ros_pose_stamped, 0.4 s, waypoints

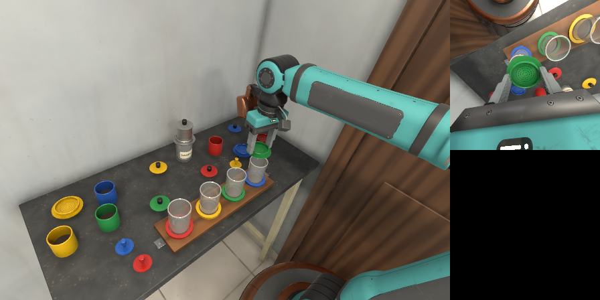R 447 63 165, 0 -1 -100, 0 100 -1, 59. Camera 32 492 613, 62 -46 -63, -51 -85 12
pose: {position: {x: 0.4475, y: 0.0626, z: 0.1647}, orientation: {x: 0.001, y: 1.000, z: -0.004, w: 0.002}}
gripper: {position: 0.0588}

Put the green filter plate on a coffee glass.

pose: {position: {x: 0.4274, y: 0.1443, z: 0.1484}, orientation: {x: 0.001, y: 1.000, z: 0.000, w: 0.001}}
gripper: {position: 0.0490}
